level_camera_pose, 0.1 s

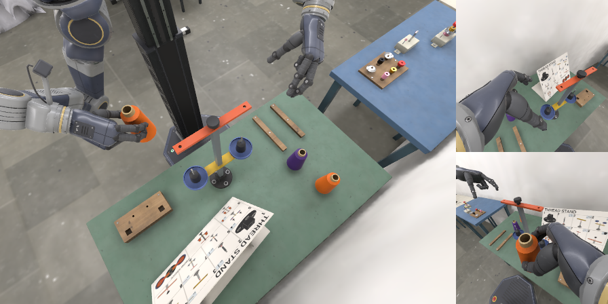R -250 497 304, 44 71 55, 78 0 -62, 47, tips 15 15 124, 24 77 125, 6 77 125, -10 43 56, -22 41 51. L 128 438 402, -57 79 -23, -38 0 93, 96, tips 15 11 124, 24 -106 124, 6 -105 125, -10 -40 66, -21 -39 60. Base. Camera 900, -1 92 40, 100 1 0
R438624326544571555578500438047t500500500i500500500m500500500r500500500l500500500 L532610350443579477462500593096t500500500i500500500m500500500r500500500l500500500 B500500500

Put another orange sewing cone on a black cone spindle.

R438624326544571555578500438032t503540487i498480495m500478493r500499501 L535613349443578474459501591082t500491501i500509501m500510500
